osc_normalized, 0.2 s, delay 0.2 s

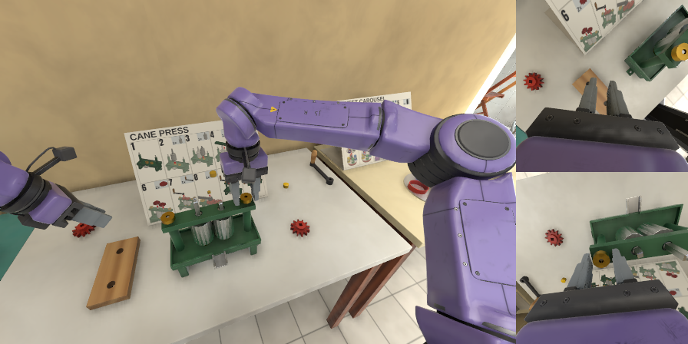R 483 -116 191, 0 0 -100, -2 100 0, 38. L 534 214 182, 27 -37 -89, -80 -60 1, 22. Base. Camera 132 -28 539, 75 -26 -60, -33 -95 0

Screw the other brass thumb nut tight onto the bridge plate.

[0.000, 0.000, 0.000, 0.000, 0.000, 0.000, 1.00, 0.000, 0.000, 0.000, 0.000, 0.000, 0.000, 0.54, 0.000, 0.000, 0.000]
